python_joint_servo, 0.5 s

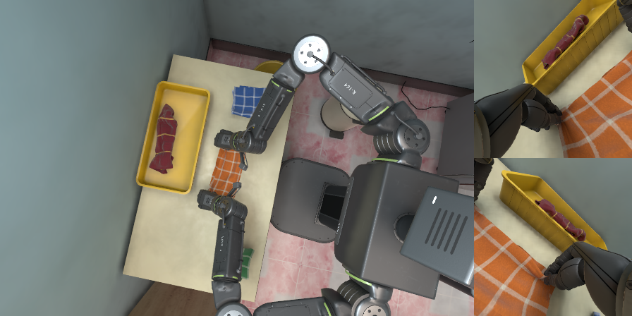R joints 96 33 -124 110 41 -58 99, 522 -109 21, -2 0 -100, 100 1 -2, 0, tips 12 33 105, 18 41 105, 4 42 106, -11 38 102, -23 40 92. L joints 96 27 -124 107 44 -59 102, 524 80 22, -2 0 -100, -100 0 2, 0, tips 13 -37 105, 19 -44 106, 6 -42 105, -10 -38 102, -23 -40 92. Torso joints 660. Base. Camera 443 -5 995, 2 -7 -100, -96 -27 0
right.servo_j([1.671, 0.581, -2.164, 1.917, 0.715, -1.011, 1.733])
right.gripper.move(0.000)
right.move_thumb(0.012, 0.033, 0.105)
right.move_index(0.018, 0.041, 0.105)
right.move_middle(0.004, 0.042, 0.106)
right.move_ring(-0.011, 0.038, 0.102)
right.move_little(-0.023, 0.040, 0.092)
left.servo_j([1.682, 0.477, -2.169, 1.873, 0.760, -1.030, 1.788])
left.gripper.move(0.000)
left.move_thumb(0.013, -0.037, 0.105)
left.move_index(0.019, -0.044, 0.106)
left.move_middle(0.006, -0.042, 0.105)
left.move_ring(-0.010, -0.038, 0.102)
left.move_little(-0.023, -0.040, 0.092)
torso.move(0.660)
base.move(0.000, 0.000, 0.000)

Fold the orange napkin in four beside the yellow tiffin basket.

right.servo_j([1.653, 0.586, -2.164, 1.931, 0.668, -1.021, 1.764])
right.move_thumb(0.017, 0.066, 0.088)
right.move_index(0.016, 0.023, 0.096)
right.move_middle(0.004, 0.032, 0.101)
right.move_little(-0.024, 0.040, 0.092)
left.servo_j([1.668, 0.477, -2.174, 1.887, 0.719, -1.048, 1.816])
left.move_thumb(0.017, -0.068, 0.089)
left.move_index(0.016, -0.025, 0.098)
left.move_middle(0.004, -0.033, 0.100)
left.move_little(-0.024, -0.040, 0.092)
